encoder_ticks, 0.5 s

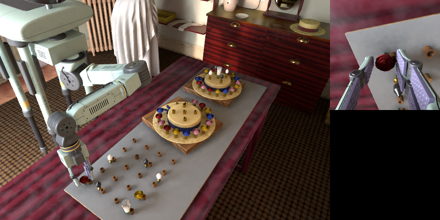R joints -15 106 87 113 -96 -86 -87, 593 -316 864, 16 -4 -99, 20 98 0, 39. Torso joints 601. Base. Camera 1152 -604 1639, -44 64 -63, 82 57 1
1880,3253,3040,3332,954,1073,1055,39,601,0,0,2048

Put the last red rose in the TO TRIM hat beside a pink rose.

1880,3253,3040,3332,954,1073,1055,22,601,0,0,2048
